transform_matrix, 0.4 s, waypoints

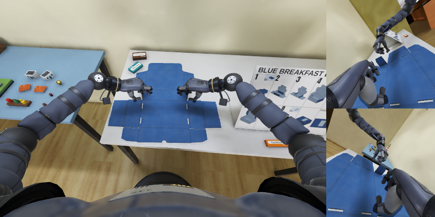R 519 -114 86, 5 40 -92, 29 87 40, 22, tips 16 21 107, 17 72 107, 6 43 74, -10 40 66, -21 39 60. L 526 79 86, 3 -40 -91, -23 89 -40, 22, tips 16 -21 107, 17 -72 108, 6 -43 74, -10 -40 66, -22 -39 60. Base. Head -1 58. Camera 118 -1 636, 53 -1 -85, -2 -100 0
right matrix: -0.956 0.289 0.054 0.519 0.286 0.871 0.399 -0.114 0.068 0.396 -0.916 0.086; gripper: 0.022; thumb: 0.016 0.021 0.107; index: 0.017 0.072 0.107; middle: 0.006 0.043 0.074; ring: -0.010 0.040 0.066; little: -0.021 0.039 0.060
left matrix: -0.973 -0.228 0.030 0.526 -0.220 0.888 -0.403 0.079 0.065 -0.399 -0.915 0.086; gripper: 0.022; thumb: 0.016 -0.021 0.107; index: 0.017 -0.072 0.108; middle: 0.006 -0.043 0.074; ring: -0.010 -0.040 0.066; little: -0.022 -0.039 0.060
base: 0.000 0.000 0.000
head: -0.021 1.017

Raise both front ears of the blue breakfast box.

right matrix: -0.956 0.290 0.044 0.440 0.292 0.930 0.224 -0.166 0.024 0.227 -0.974 0.062; index: 0.017 0.073 0.107; little: -0.021 0.039 0.059
left matrix: -0.974 -0.224 0.030 0.450 -0.225 0.949 -0.222 0.137 0.022 -0.223 -0.975 0.063; thumb: 0.016 -0.021 0.106; index: 0.016 -0.072 0.108; little: -0.021 -0.039 0.060
